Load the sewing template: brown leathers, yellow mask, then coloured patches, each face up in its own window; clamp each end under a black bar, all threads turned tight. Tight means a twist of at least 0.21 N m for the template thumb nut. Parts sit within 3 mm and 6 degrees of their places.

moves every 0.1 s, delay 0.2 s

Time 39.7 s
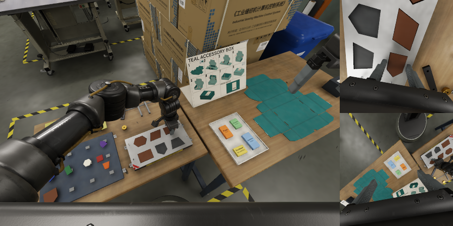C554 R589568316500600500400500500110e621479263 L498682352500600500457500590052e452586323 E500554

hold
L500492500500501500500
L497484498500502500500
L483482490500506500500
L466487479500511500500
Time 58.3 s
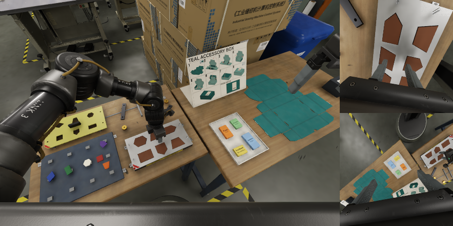C554 R589568316500600500400500500110e621479263 L480674338500600500541500409048e435569330 E500554

L438497511
L437497511
L439497511e449495485
L439496511500500500496e452497483
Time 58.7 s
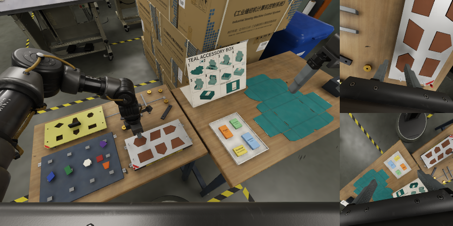C554 R589568316500600500400500500110e621479263 L455673342500600500541500409043e412565328 E500554

L438497511
L438496512500500500497
L438497512
L439496511e465500479
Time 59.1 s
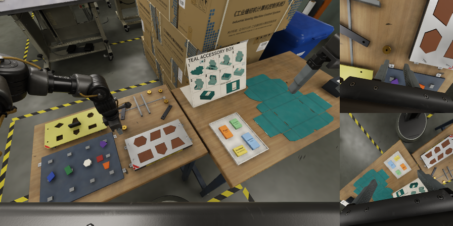C554 R589568316500600500400500500110e621479263 L430672347500600500541500409036e393563322 E500554

L437496511
L437497511500499500495
L438497512
L438497511
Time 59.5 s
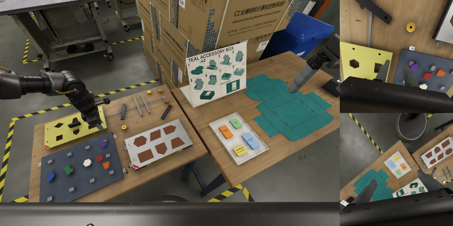C554 R589568316500600500400500500110e621479263 L405670351500600500541500409031e379562314 E500554

L439496511
L440497511500500501496
L446499511
L454503508
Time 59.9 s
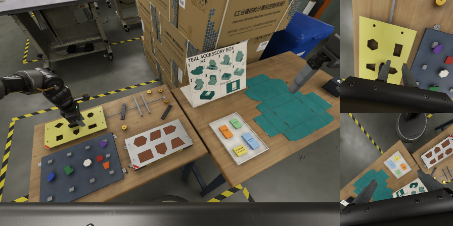C554 R589568316500600500400500500110e621479263 L380669356501600500542499409027e372561309 E500554

L474509505
L490513502
L500511501
hold
